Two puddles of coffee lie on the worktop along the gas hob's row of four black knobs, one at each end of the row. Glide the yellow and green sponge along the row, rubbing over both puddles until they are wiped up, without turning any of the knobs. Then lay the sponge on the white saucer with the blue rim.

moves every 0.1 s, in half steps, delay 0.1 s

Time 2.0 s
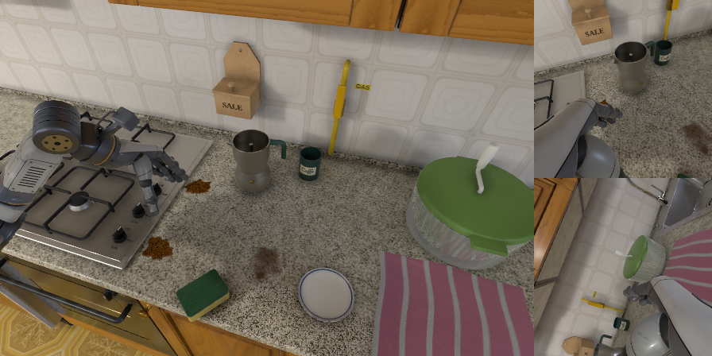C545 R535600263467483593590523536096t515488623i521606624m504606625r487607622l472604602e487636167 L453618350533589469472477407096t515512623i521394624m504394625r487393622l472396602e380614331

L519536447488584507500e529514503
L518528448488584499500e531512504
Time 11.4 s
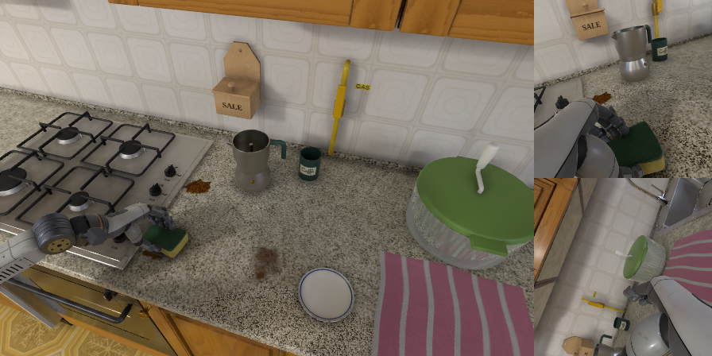C545 R535600263467483593590523536096t515488623i521606624m504606625r487607622l472604602e487637167 L437659354549587501463522410044t517483625i521426626m504423626r487427622l472427609e351629290

L485506454r500501500
L493506479r500501500
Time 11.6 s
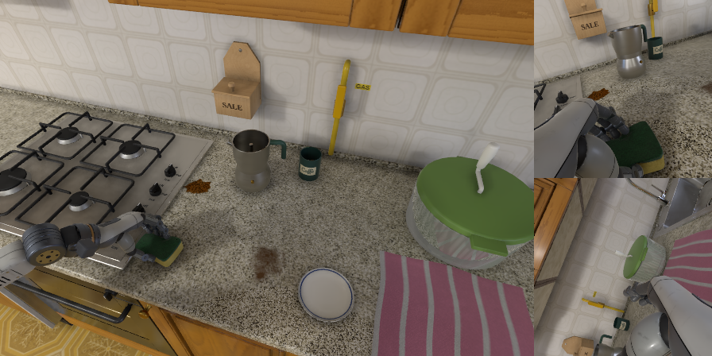C545 R535600263467483593590523536096t515488623i521606624m504606625r487607622l472604602e487637167 L435659348549587501463522410044t517483625i521425626m504423626r487426622l472427609e349628284

L504506512e502496517
L513506543r500501500e512498548
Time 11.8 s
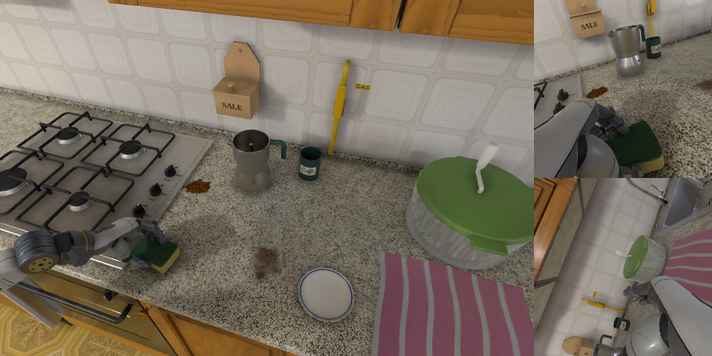C545 R535600263467483593590523536096t515488623i521606624m504606625r487607622l472604602e487637167 L434659345549587501463522410044t517483625i521425626m504423626r487425622l472427609e348628281

L520506564e521502566
L526506575e527502572
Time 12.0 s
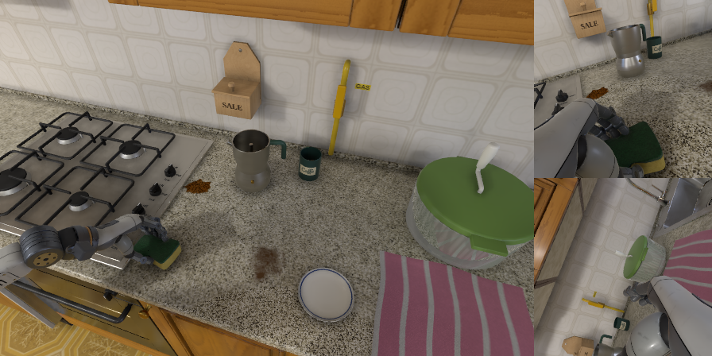C545 R535600263467483593590523536096t515488623i521606624m504606625r487607622l472604602e487636167 L436659349549587500463521410044t517484625i521426625m504423626r487425622l472427609e349628286

L526504579
L524504580
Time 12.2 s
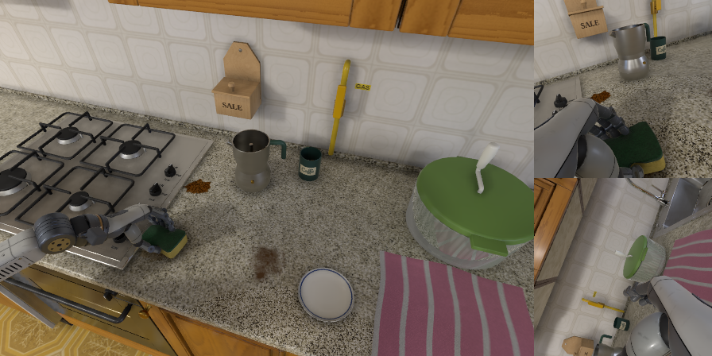C545 R535600263467483593590523536096t515488623i521606624m504606625r487607622l472604602e487636167 L438659355549587500463521410044t517484625i521426625m504423626r487425622l472427609e352628294

L526504579
L526504579
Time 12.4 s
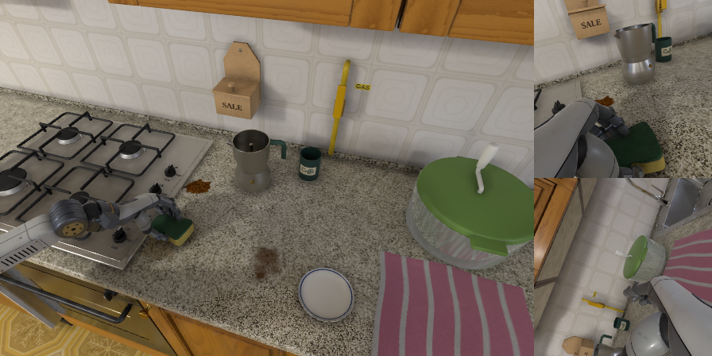C545 R535600263467483593590523536096t515488623i521606624m504606625r487607622l472604602e487636167 L440659363549587499463521410044t517484625i521426625m504423626r487425622l472427609e355627302

L525504577503498501500
L522504572
